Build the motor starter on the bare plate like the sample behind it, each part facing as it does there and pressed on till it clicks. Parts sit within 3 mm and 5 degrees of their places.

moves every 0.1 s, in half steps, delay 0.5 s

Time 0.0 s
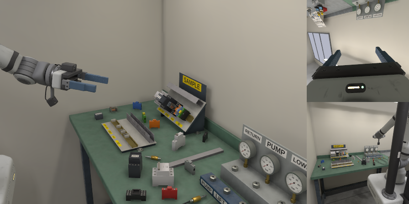C521 R461570466597515483515512598110e337511434

hold
B501500503
B502500512
B504500526
B507500542
R499500502 B510500559
B512500573
R499500502 B514500586
R499500502 B515501598
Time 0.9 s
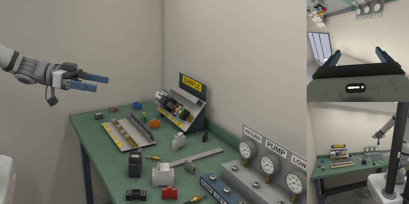C521 R461570468598515485513512598110e338511434

B515501606
R499500502 B515501614
R498498499500498500500 B516502618
B517502617
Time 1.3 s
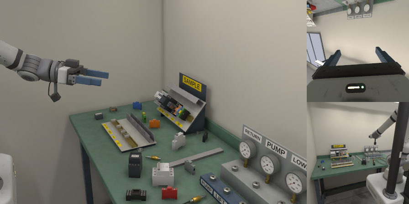C521 R461570486599515498500512599110e343511436

B514500611
B514501607
B515504598
B510500581
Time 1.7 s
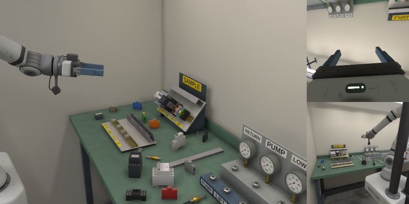C521 R453569514597515520479512597110e350511439

R503500493 B506499569
B506502552
R498504510 B503502537
R500502504500502500500 B501501520
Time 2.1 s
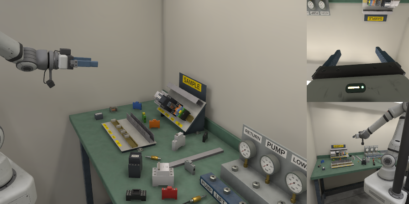C521 R439570541590515541457512590110e355511443

R506496487 B504501504
R503500499 B509502485
B515501466
R504500500 B521501443
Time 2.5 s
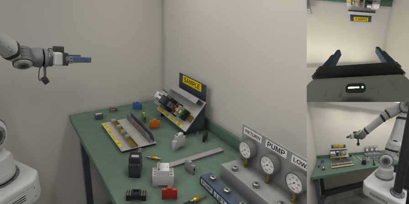C521 R430570553584515552447513584110e358511445

R505500498 B525500424
B528499408
R503500499 B531499398
B533498389
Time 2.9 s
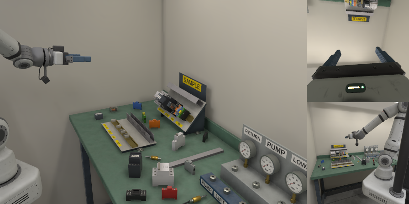C521 R433570553585515550448512585110e360511448

B533498385
B531497385
R500500500500502500500 B529497387
B526495396
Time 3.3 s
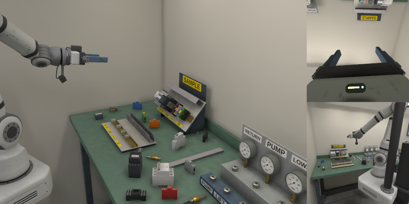C521 R455570549592515536462512592110e366511457

R501500498500500500500 B522495411
R501500498 B516496431
B511494452
R499500502
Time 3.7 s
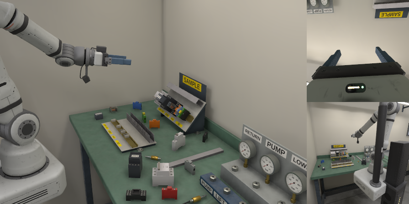C521 R481570537598515515483512598110e374511466

hold
R494498504
hold
hold
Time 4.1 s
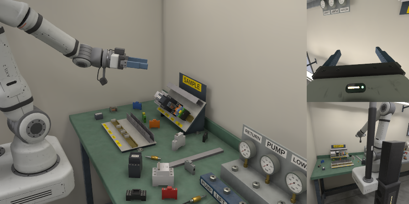C521 R495569523599515499499512599110e378511471

hold
hold
hold
hold
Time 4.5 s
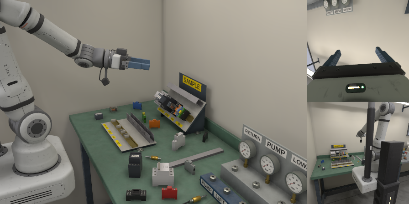C521 R496569522599515498501512599110e379511472

R500500500
hold
R500502500 B500500500
R502514501e500514500
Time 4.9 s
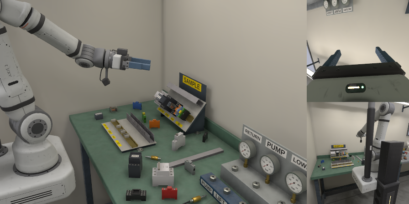C521 R496570522599515498501512599110e379511472

R502528501e500530500
R500540500e500542500
R498550499e503542504
R500556500e506542505
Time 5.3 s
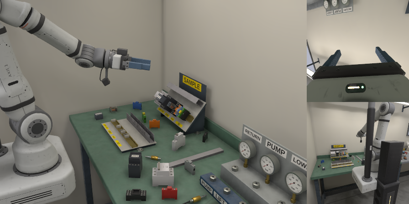C521 R496570522599515497501512599110e379511472

R500548500e503542504
R500542500e500542500
R498540499e498542499
R500540500e498542499
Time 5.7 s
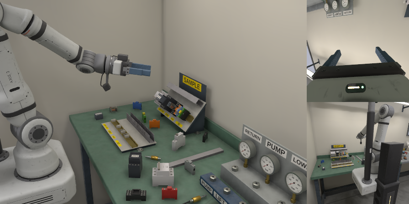C521 R496578522599515497501512599110e379518472

R500540500e498542499
R500540500e500542500
R500542500e500542500
R500542500e500542500
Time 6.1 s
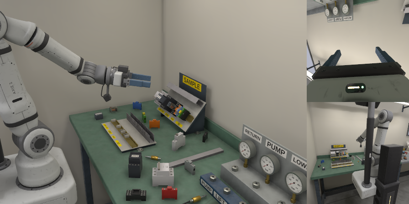C521 R496588522599515497501512599110e380527473

R500536500e496542498
R500526500e492542494
R500512500e494526495
hold
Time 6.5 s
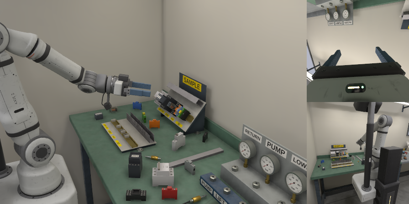C521 R496596522599515497501512599110e380536473

hold
hold
hold
R510510487504500502500
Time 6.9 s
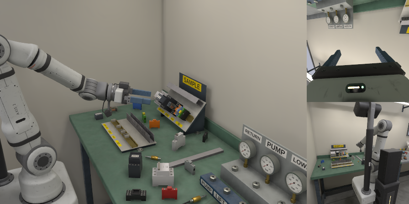C521 R496602522599515498501512599110e379544472

R519518474514502504470
R521524466534506512500
R516526466552512520500
R513526468563516525500
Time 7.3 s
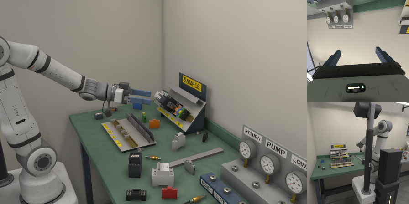C521 R496602522599515497501512599110e379543472

R509528471565518526500
R506528474564522524500
R501526474562526523500
R500524476560528524500
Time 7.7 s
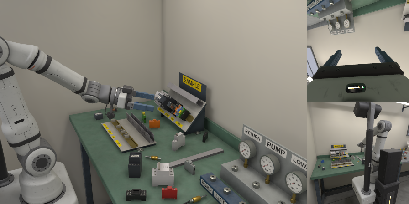C521 R500607516597523497505490599097e377543474

R500524478560530524500
R500524478560532524500
R499526479558536523500
R497526479556538522500
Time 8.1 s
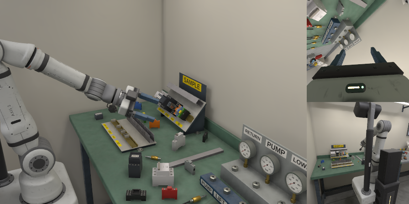C521 R502612510591541498525449582080e374544475

R496526480554540521500
R494526480553544518500
R495528482552546520500
R495528482551548519500
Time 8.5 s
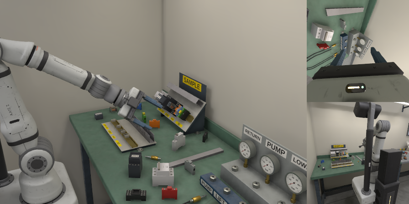C521 R501617505583556498551427545080e374544478

R495528482549550519500
R495528482547552518500
R496528485546552520500
R496530485544552519500
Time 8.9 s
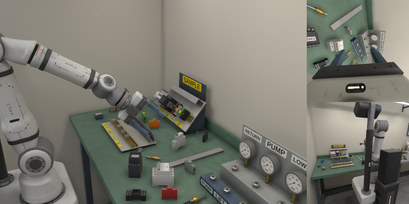C521 R500623501573568499568427497080e376543480

R495532487540554519500
R495532487538556518500
R499534488537558520500
R501536489535560519500
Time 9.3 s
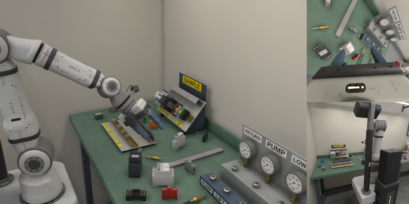C521 R499629497563578498566445449080e380542482

R501540489533560520500
R502542490528558520500
R506544492525554518500
R509540495516536512500
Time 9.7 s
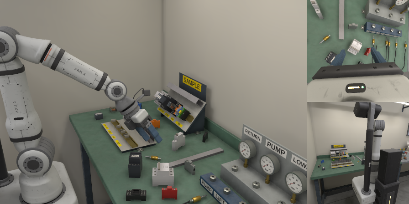C521 R499636495551586499543473414080e387541484

R510532498508516506500
R504518500
R503508499
R500502500
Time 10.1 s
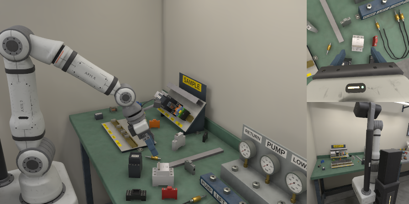C521 R499644493538592499504497400080e397541486

hold
hold
R504510500
R509524500
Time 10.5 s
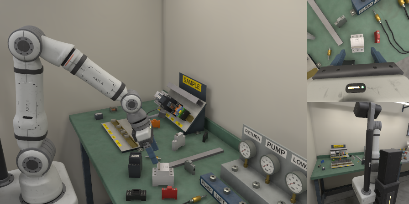C521 R501649493536593499497500400080e403542486

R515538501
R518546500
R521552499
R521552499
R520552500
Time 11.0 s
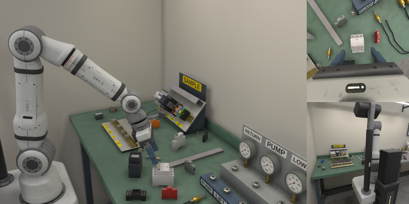C521 R501651493536593499497500400080e405542486

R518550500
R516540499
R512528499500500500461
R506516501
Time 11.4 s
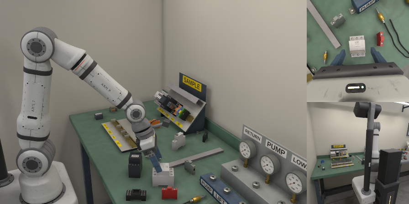C521 R505661492535593499497500400080e416544487

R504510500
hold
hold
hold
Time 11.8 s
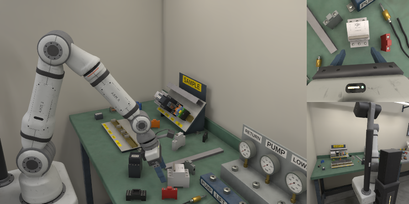C521 R509670492535593499497500400080e425546488

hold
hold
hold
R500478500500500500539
